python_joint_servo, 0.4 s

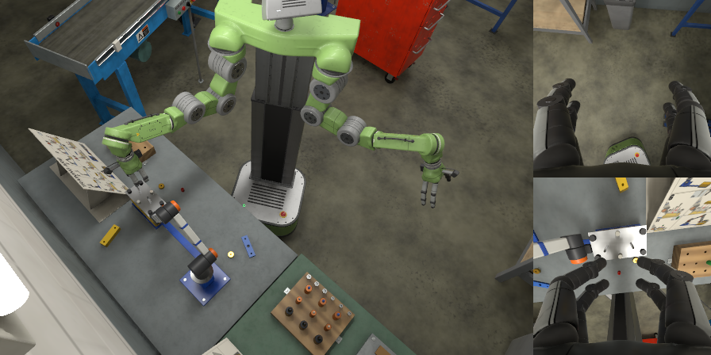R joints 30 19 84 10 117 149 -146, 513 -445 286, -1 -2 -100, -58 -82 3, 42, tips 19 -29 147, 18 29 147, -18 29 147, -18 -29 147. L joints 70 -8 81 49 36 -112 121, 265 722 259, 17 47 -87, 91 -42 -4, 126, tips 18 74 147, 18 -74 147, -18 -74 147, -18 74 147. Torso joints 747. Base. Camera 1101 168 1505, -50 -8 -86, -23 97 4
right.servo_j([0.516, 0.335, 1.461, 0.177, 2.047, 2.608, -2.551])
right.gripper.move(0.042)
right.move_thumb(0.019, -0.029, 0.147)
right.move_index(0.018, 0.029, 0.147)
right.move_middle(-0.018, 0.029, 0.147)
right.move_ring(-0.018, -0.029, 0.147)
left.servo_j([1.222, -0.143, 1.415, 0.848, 0.631, -1.946, 2.109])
left.gripper.move(0.126)
left.move_thumb(0.018, 0.074, 0.147)
left.move_index(0.018, -0.074, 0.147)
left.move_middle(-0.018, -0.074, 0.147)
left.move_ring(-0.018, 0.074, 0.147)
torso.move(0.747)
base.move(0.000, 0.000, 0.000)

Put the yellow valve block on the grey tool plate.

right.servo_j([0.512, 0.324, 1.479, 0.174, 2.040, 2.615, -2.553])
right.move_thumb(0.019, -0.030, 0.147)
right.move_ring(-0.018, -0.028, 0.147)
left.servo_j([1.227, -0.133, 1.408, 0.842, 0.632, -1.942, 2.104])
base.move(0.081, -0.068, -0.001)
